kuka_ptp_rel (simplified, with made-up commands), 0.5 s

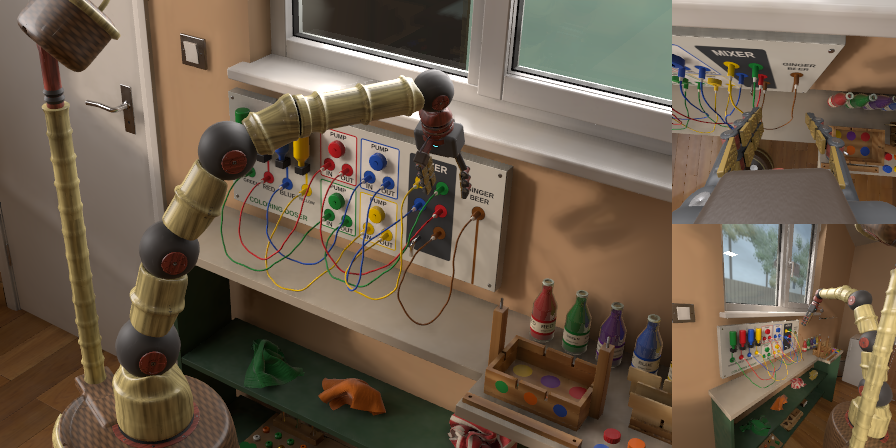R joints 14 16 7 64 15 77 -44, 704 -96 366, 34 18 -92, 47 -88 0, 70. Torso joints 21. Base. Camera -512 -1530 1346, 47 73 -50, 84 -54 0

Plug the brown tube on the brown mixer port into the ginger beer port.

PTP_REL {A1 1.04, A2 -2.73, A3 0.57, A4 2.63, A5 0.24, A6 -0.38, A7 -1.19}
GRIP(117.1)
